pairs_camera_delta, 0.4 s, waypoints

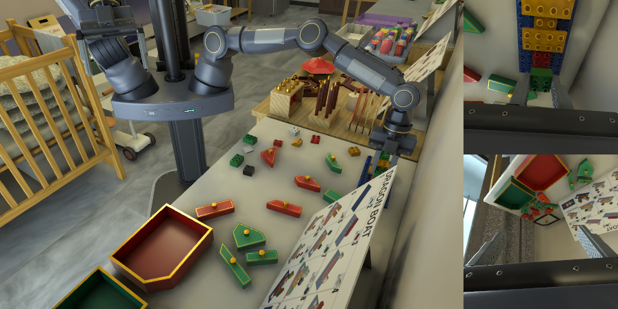R -254 -197 665, 20 98 0, 96 -19 19, 110. L 436 45 873, -7 88 48, 87 29 -40, 30. Base. Camera 692, -3 -78 -63

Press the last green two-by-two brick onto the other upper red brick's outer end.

R: position x=+0 y=+0 z=+0 | L: position x=-1 y=+5 z=+5 grip=-30 | base forward=+0 left=+0 turn_left=+0.0
